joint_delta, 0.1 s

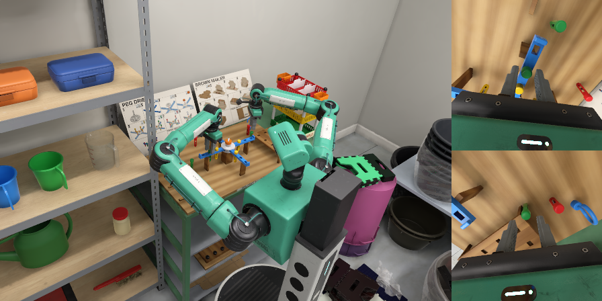R joints 122 61 -111 96 -75 95 -22, 576 -411 125, 1 0 -100, 82 -58 1, 34. L joints 111 9 -94 85 -70 90 -13, 557 -67 135, 1 -1 -100, 100 2 1, 28. Torso joints 454. Base. Camera -418 921 1166, 53 -60 -60, -71 -70 7

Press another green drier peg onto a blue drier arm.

L500499500498500500499500 B500500500
